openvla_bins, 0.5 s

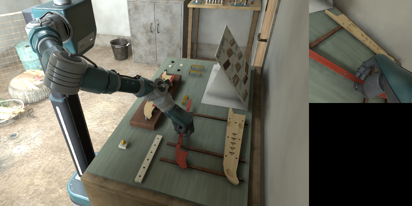R 112 116 951, 4 80 59, 95 15 -27, 11, tips 15 32 125, 24 57 126, 6 58 125, -9 40 59, -21 40 53. Base. Camera 700, -4 -81 -59

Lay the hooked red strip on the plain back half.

94 56 158 127 128 128 0 128 128 128 128 128 128 128 128 128 127 129 128 128 128 128 128 128 128
